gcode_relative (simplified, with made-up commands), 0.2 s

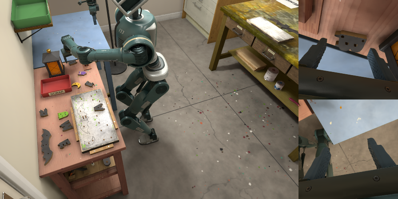R 285 -389 228, 0 0 -100, -1 -100 0, 70. L 494 -190 40, 10 -28 -95, 94 34 -1, 78. Base. Camera 190 1178 1027, -14 -65 -74, -98 20 1

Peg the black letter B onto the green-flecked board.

T2 G91 G1 X1.1 Y1.9 Z-9.0 A-0.6 B-0.3 C0.8 S77.5
